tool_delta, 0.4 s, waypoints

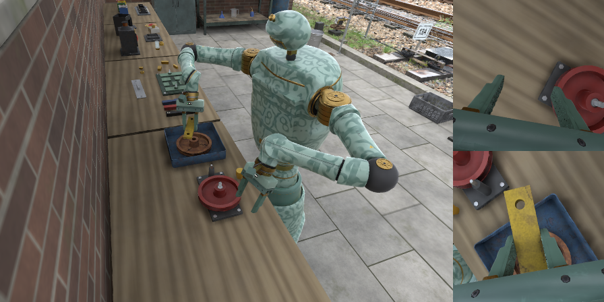R -131 677 992, -1 93 -37, -100 0 5, 36. L 94 702 610, -34 91 -24, -59 0 81, 72. Base. Camera 842, 2 63 78, 100 -4 0

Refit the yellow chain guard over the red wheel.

R573447542507501483490 L525409518512502476500 B500500500
